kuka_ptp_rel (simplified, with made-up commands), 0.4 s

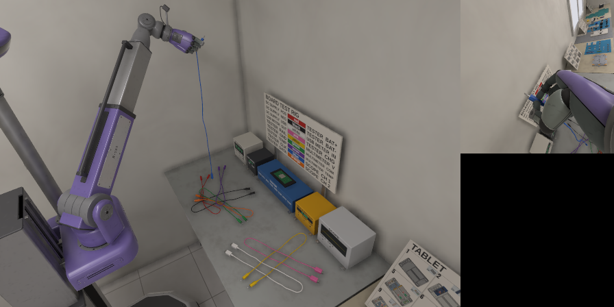R joints -36 129 241 -51 -91 125, 700 272 791, 84 23 -49, 16 -97 -19, 0, tips 18 38 105, 19 57 104, 7 33 70, -8 29 64, -17 31 56. Torso joints 697. Base. Camera 167 -891 1098, 37 73 -57, 85 -52 -12

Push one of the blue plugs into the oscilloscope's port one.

GRIP(0.1)
